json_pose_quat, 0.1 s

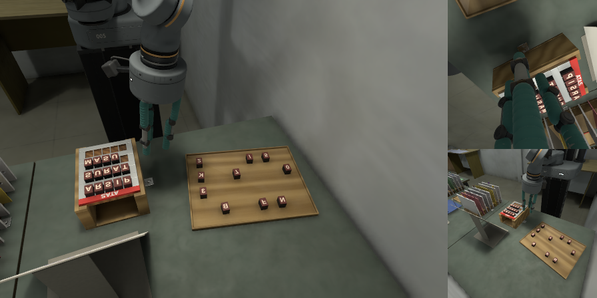R 540 50 128, -2 -17 -99, 97 24 -6, 38. Camera 1000 28 562, -65 27 -71, 34 94 5
{"arm": {"position": [0.540, 0.050, 0.128], "rotation": [0.045, 0.611, 0.787, -0.071], "gripper": 0.038}}

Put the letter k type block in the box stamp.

{"arm": {"position": [0.546, 0.074, 0.122], "rotation": [0.032, 0.736, 0.676, -0.021]}}
